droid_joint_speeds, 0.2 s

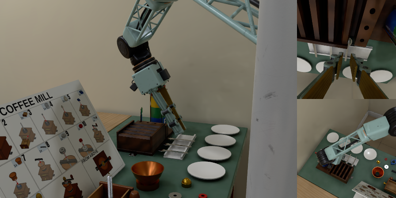R joints -25 65 57 -23 79 -42, 921 278 64, -12 -49 -86, 97 -24 0, 23. Torso joints 162. Base. Camera -204 278 454, 96 9 -25, 9 -100 -1

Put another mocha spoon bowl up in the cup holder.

[0.00, 0.06, 0.01, 0.00, -0.06, 0.03, 0.87, 0.000, 0.000, 0.000, 0.00]
